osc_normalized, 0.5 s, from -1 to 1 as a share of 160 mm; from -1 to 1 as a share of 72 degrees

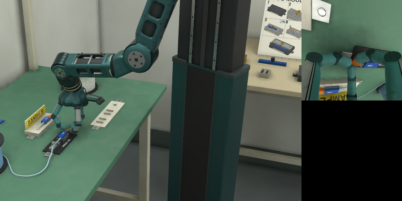R 214 -331 811, 27 5 -96, 95 15 27, 12, tips 0 -9 131, 15 9 136, -14 8 137. Base. Camera 1117 745 1618, -70 -56 -45, -63 77 2

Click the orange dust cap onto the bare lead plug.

[0.016, -0.009, 0.026, -0.051, 0.198, 0.174, 1.00, 0.000, 0.000, 0.000, 0.000, 0.000, 0.000, 0.000, 0.000, 0.000, 0.000, 0.000, 0.000]
